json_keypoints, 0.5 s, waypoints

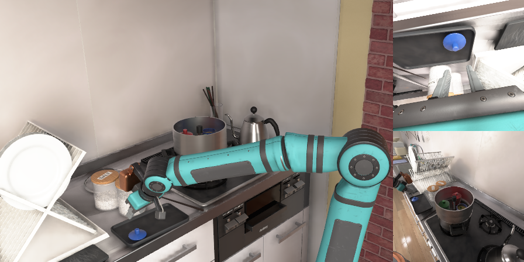R 628 46 948, 59 -17 -79, 27 96 0, 35. Camera -153 1051 1711, 44 -82 -37, -89 -46 -5
{"arm": {"points": [557.3, 66.5, 1043.0, 620.8, 19.8, 948.4, 635.5, 73.2, 948.1]}}

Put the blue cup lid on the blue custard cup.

{"arm": {"points": [557.2, 68.3, 1020.4, 620.9, 22.4, 925.6, 635.3, 75.9, 925.6]}}
